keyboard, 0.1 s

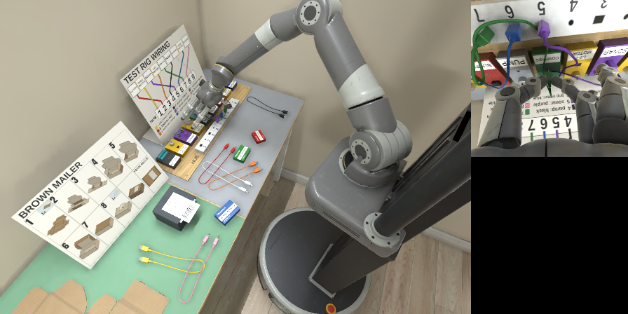R -152 902 905, -41 90 15, -54 -11 -84, 5, tips 0 -16 175, 30 95 177, 0 13 178, -30 95 177. Base. Camera 1777, 0 82 58, 100 0 0

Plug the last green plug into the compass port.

> f3 x5
